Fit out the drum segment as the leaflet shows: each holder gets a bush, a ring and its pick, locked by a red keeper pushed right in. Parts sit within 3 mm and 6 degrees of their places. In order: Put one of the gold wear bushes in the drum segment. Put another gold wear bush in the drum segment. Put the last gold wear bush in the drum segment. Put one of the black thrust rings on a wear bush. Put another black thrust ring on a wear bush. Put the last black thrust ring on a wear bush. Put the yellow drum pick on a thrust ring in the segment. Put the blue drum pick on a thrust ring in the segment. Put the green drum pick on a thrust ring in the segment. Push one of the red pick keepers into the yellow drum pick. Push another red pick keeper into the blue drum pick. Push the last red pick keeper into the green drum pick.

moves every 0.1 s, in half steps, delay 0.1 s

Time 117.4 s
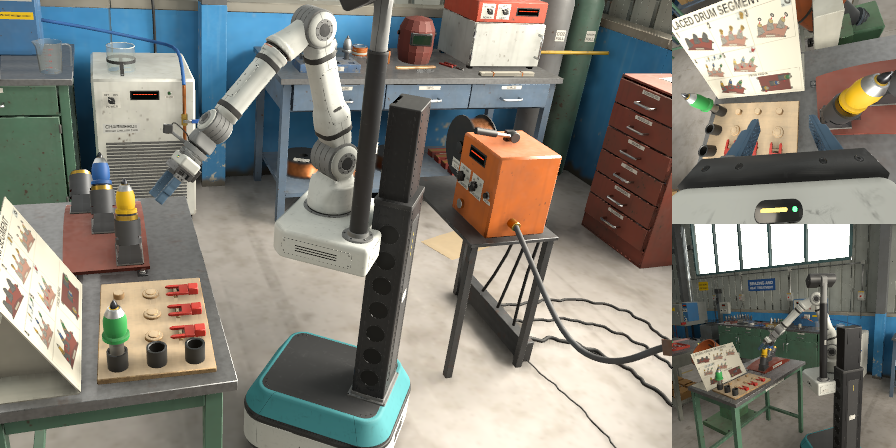C527 R402692639443571458459520589070e492591711

R530512394509488504500
R527514393509488504500
R522516392509490504500
R517518392508492505500
R513522392508494505500
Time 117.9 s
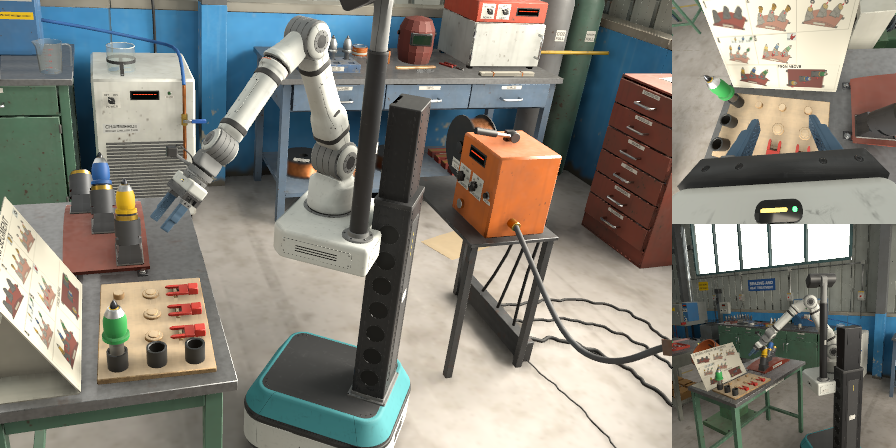C527 R409695611444572459450511586070e488596696

R507524394508496505500
R501526392507496503500
R498530394505498504500
R496530395505500504500
R497530393503500505500
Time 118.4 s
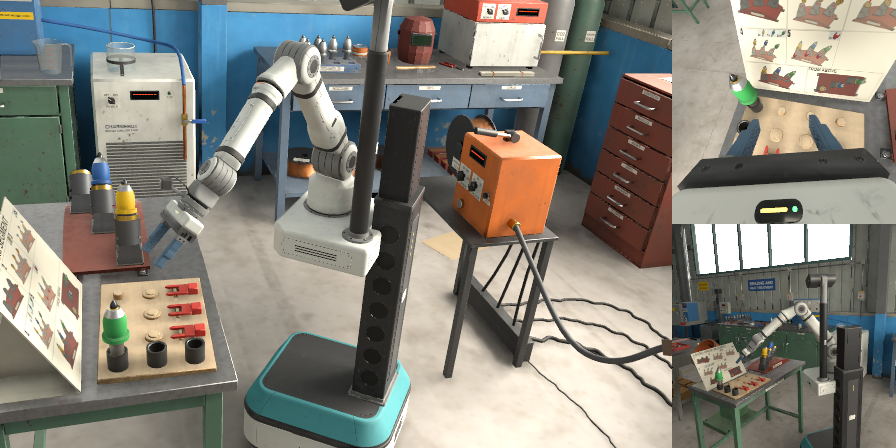C527 R411703584443573462447503585070e483607676

R495530394
R494530399500500504500
R490530413499502503500
R488528428499504503500
R484524454
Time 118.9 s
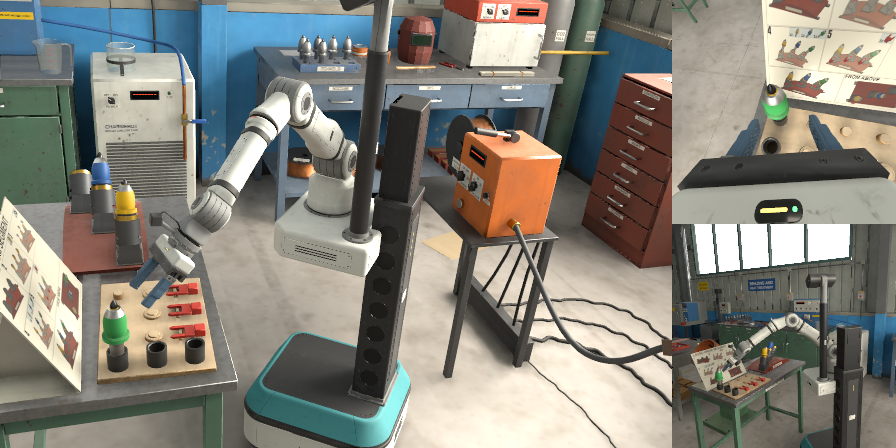C527 R409711558441572464448500586070e480625657

R484520472500502500500
R488510491500502500500
R495504496
R500498500
hold
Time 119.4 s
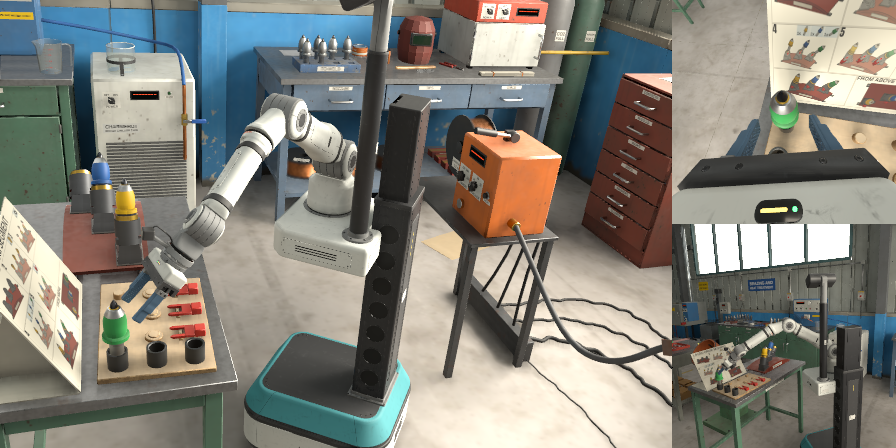C527 R407714553440572465450500586070e478634651

hold
hold
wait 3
R487512494500500500496
R475526485
R465540481
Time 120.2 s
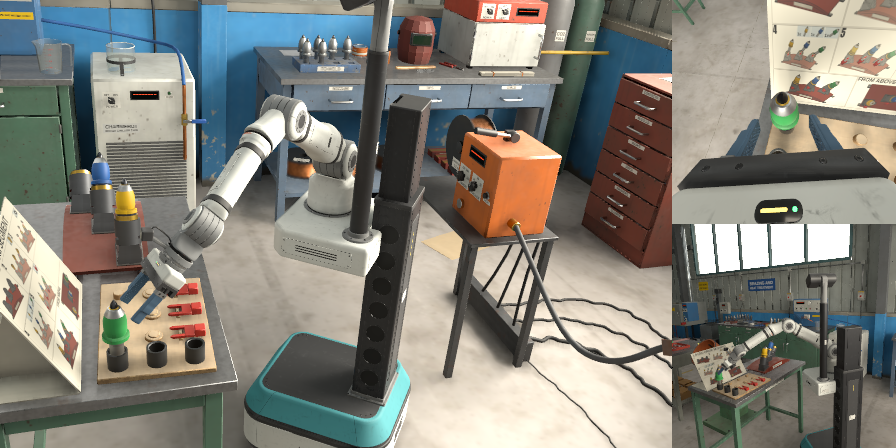C527 R405715552440572465450500586070e477635651

R465540481
R470532485
R477524488
R487512494
R496504498
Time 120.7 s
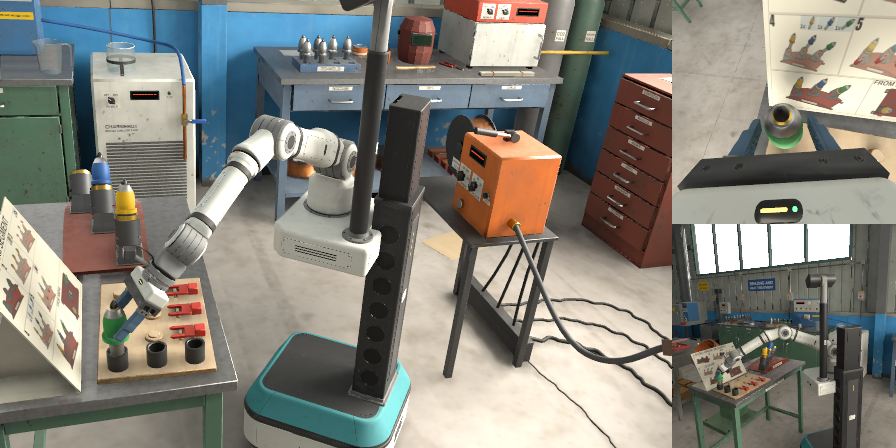C527 R398724548440572465450500586066e472647646

hold
hold
R500500500500500500467
hold
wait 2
R500498500
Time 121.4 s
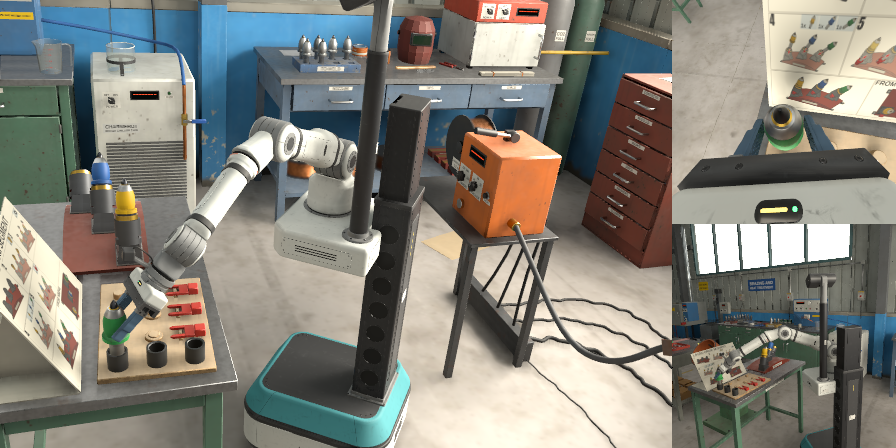C527 R398724548440572465450500586052e472648646

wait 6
R500496500
hold
hold
R500474500
R500450500
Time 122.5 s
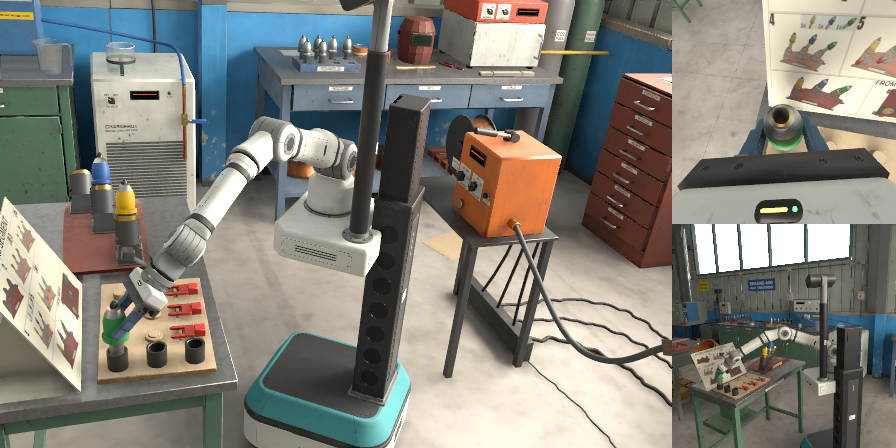C527 R398724548440572465450500586048e472648646

R500420500497500502500
R502402508495500503500
R492404530490502506500
R479412559485502506500
R468428587484504505500
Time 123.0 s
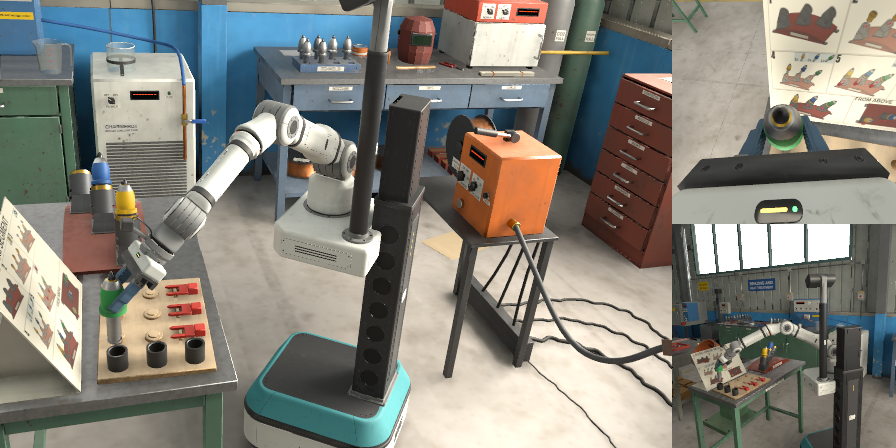C527 R396707551438569463450503587048e473638650

R463442601488506503500
R460456605489508502500
R460458605488508500500
R461458607486508499500
R462458609486508499500
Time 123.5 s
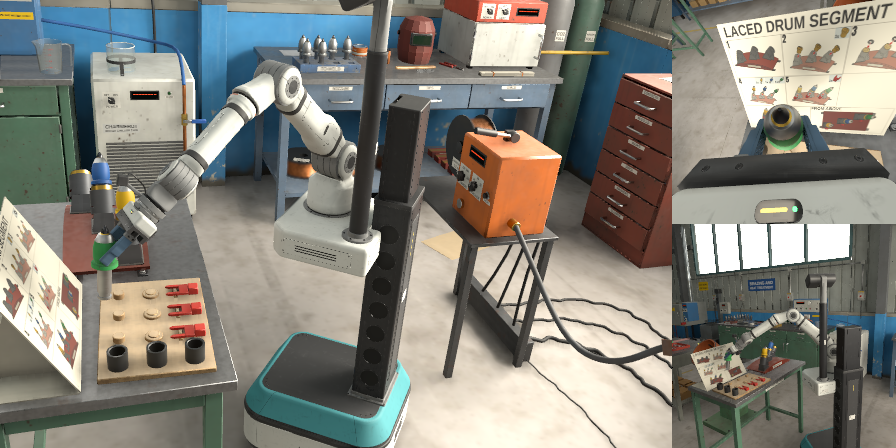C527 R384694579436564458456514589048e472616672

R461460607485508498500
R461460607485508498500
R461462607485508498500
R461462607485508498500
R461462607484508496500
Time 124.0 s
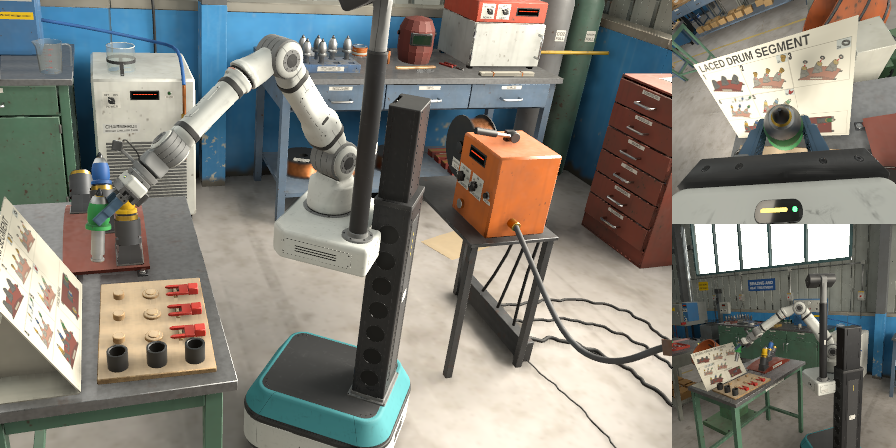C527 R375687604435561454462526589048e472607686

R459462608484508496500
R459464608484510496500
R458464606484510496500
R458464606484508493500
R459464608484508493500
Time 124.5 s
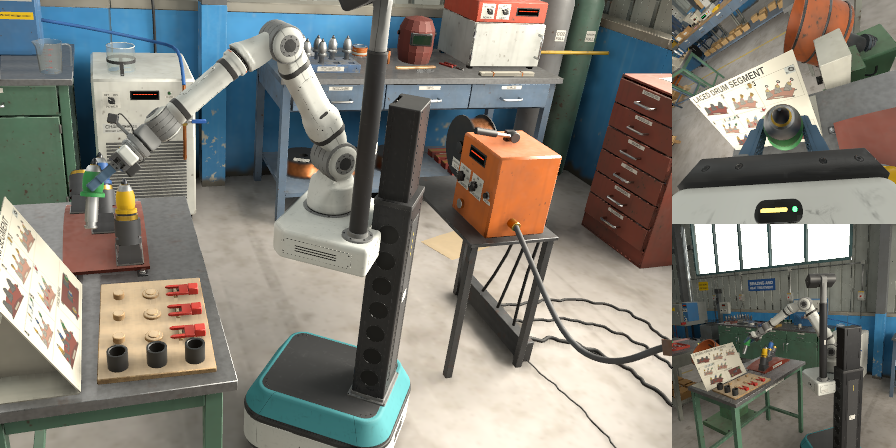C527 R363680631434557450470540586048e472601701

R460468610484510493500
R459468608485510495500
R459472608487510494500
R458474609486510492500
R459474608486510492500
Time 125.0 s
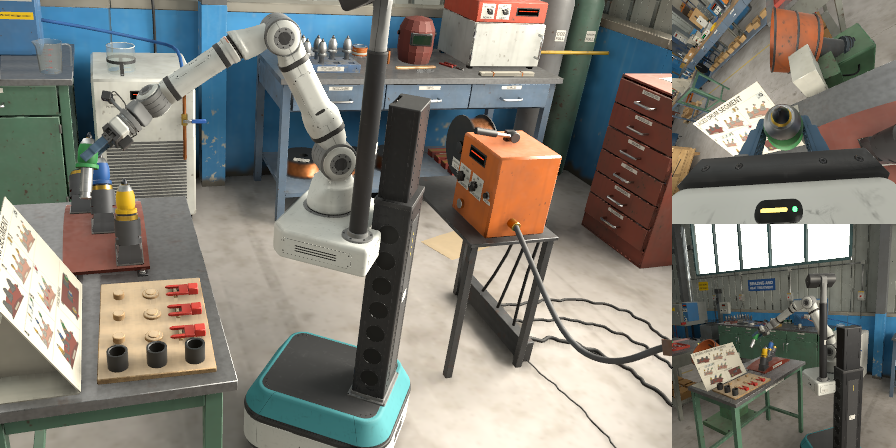C527 R352675659435556449480552583048e470599713

R460478610486510492500
R460480610489510493500
R460484610489508490500
R460484610489508490500
R461486611489508490500
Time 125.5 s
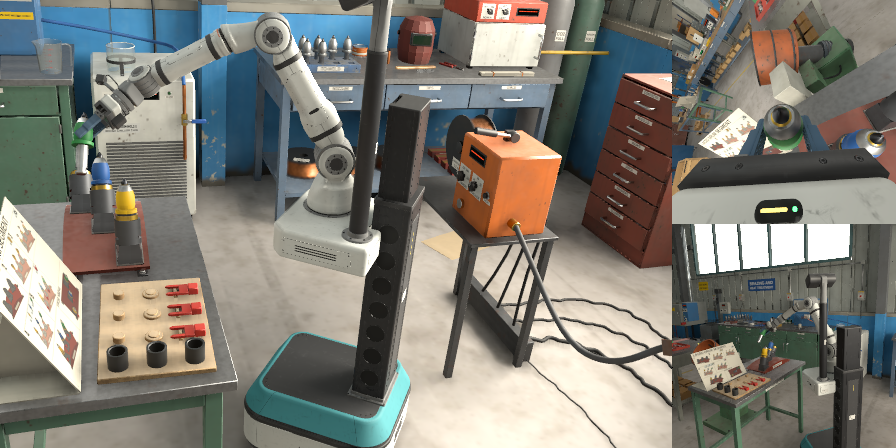C527 R341672687437557448492562578048e465600723

R461492611492508491500
R460496610493508488500
R462500609495510487500
R463502610495510487500
R463508610496508486500
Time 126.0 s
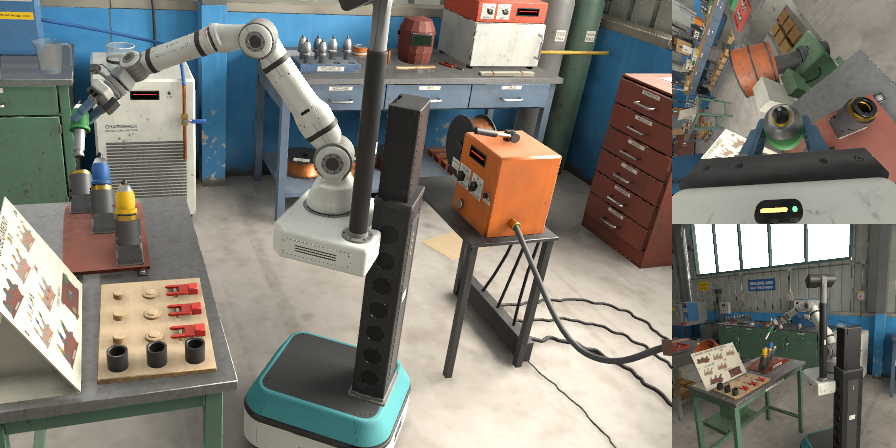C527 R330673716440562450505566575048e455607734

R462516609496508486500
R461524607499508487500
R464530603501510486500
R468542598501510486500
R470552587502510487500
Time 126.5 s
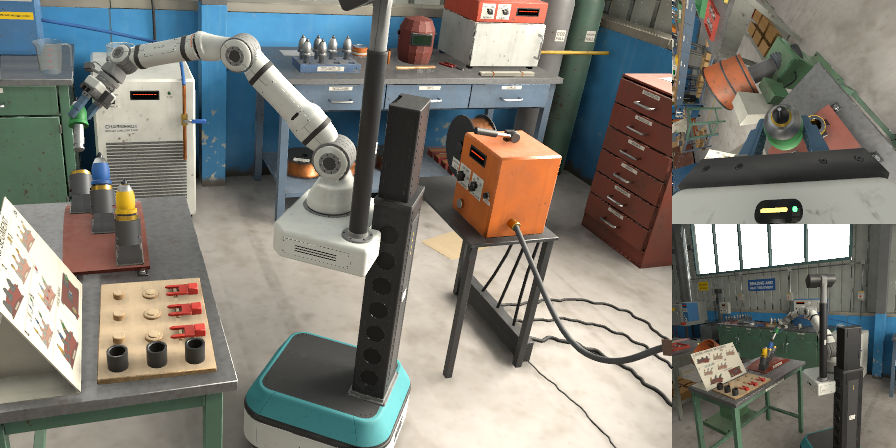C527 R320681743447571454520564574048e441621746

R478560557503510489500
R489560525503508493500
R501546495501504497500
R509524483
R508504486
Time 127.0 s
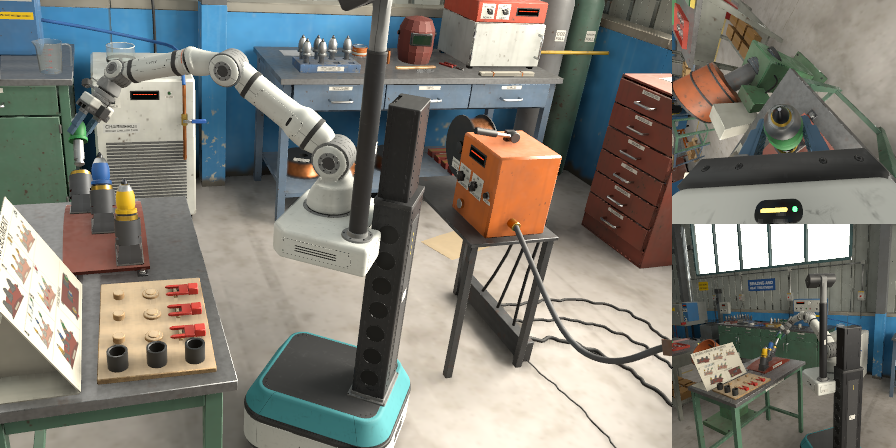C527 R315698753450576459530560574048e433634752

hold
hold
hold
hold
R506488499
R506486499
